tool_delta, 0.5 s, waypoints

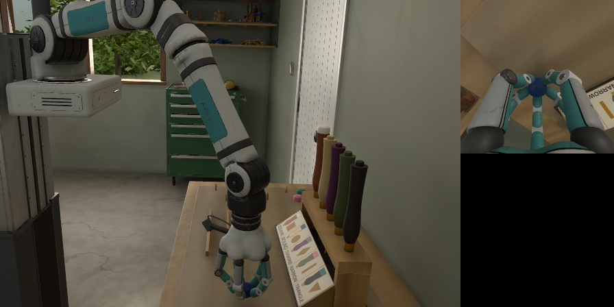R 46 505 742, 2 100 4, 100 -2 2, 28, tips 0 -22 146, 21 -7 145, 13 18 145, -13 18 146, -21 -7 146. Base. Camera 1418, 1 27 96, 100 -3 0

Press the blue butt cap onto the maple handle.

R597539402510506493486t500521487i472510481m482476481r518473479l529509480 B500500500
